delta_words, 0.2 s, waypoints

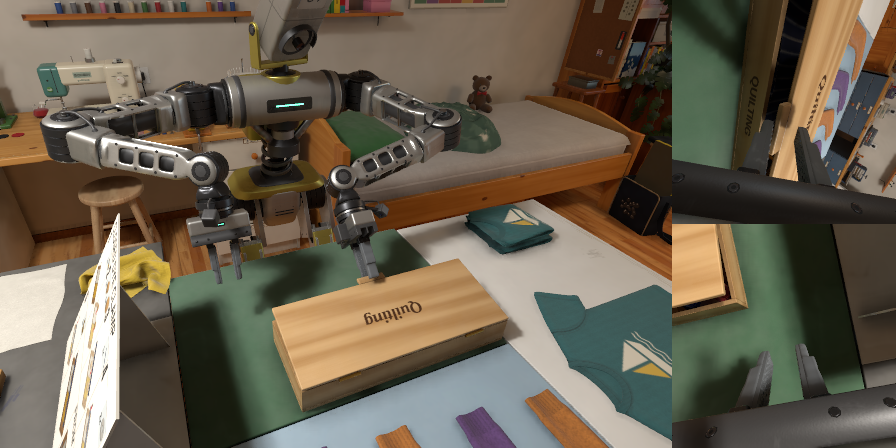R -198 527 644, 14 94 -31, -92 0 -40, 27. L 83 546 678, 29 66 -69, 26 -75 -61, 25. Base. Camera 648, 1 53 85, 100 -3 0

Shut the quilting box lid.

R right 0 L left 3 down 24 away 6 tipaway 1 close 1 B500500500
